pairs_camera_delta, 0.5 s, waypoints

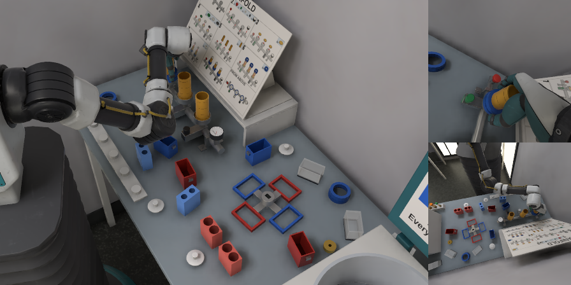R -153 -240 1661, 1 67 74, -34 -69 63, 63, tips 15 8 124, 21 86 125, 4 86 125, -12 86 122, -28 88 109. Base. Camera 1186, 0 -67 -74

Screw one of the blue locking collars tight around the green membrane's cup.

position x=+0 y=+0 z=+1 rotation rx=-0.1 ry=-25.5 rz=-27.5 grip=+1 thumb thumb_x=-1 thumb_y=+0 thumb_z=+0 index index_x=+0 index_y=+1 index_z=+0 middle middle_x=-1 middle_y=+0 middle_z=+0 ring ring_x=+0 ring_y=+0 ring_z=+0 little little_x=+0 little_y=+0 little_z=+0 | base forward=+0 left=+0 turn_left=+0.0
